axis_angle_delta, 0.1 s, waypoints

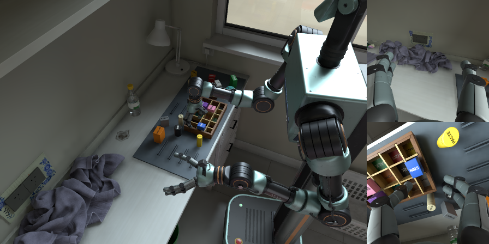R 481 -228 110, 0 0 -100, 56 83 0, 60, tips 0 -39 146, 12 39 146, -12 38 146. L 481 248 354, 98 0 -19, 0 -100 0, 126, tips 0 75 145, 12 -74 147, -12 -74 147. Base. Camera 337 761 1210, 13 -65 -74, -98 -19 -1

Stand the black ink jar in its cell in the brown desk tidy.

right position: 4.7 1.9 0.0; rotation: -0.01 -0.01 -1.00 25.3; gripper: 6.1; thumb: 0.0 0.0 0.0; index: 0.0 0.1 0.0; middle: 0.0 0.1 0.0
left position: 0.1 0.0 0.1; rotation: 0.13 0.99 0.10 0.4
base: 0.0 -0.1 0.0
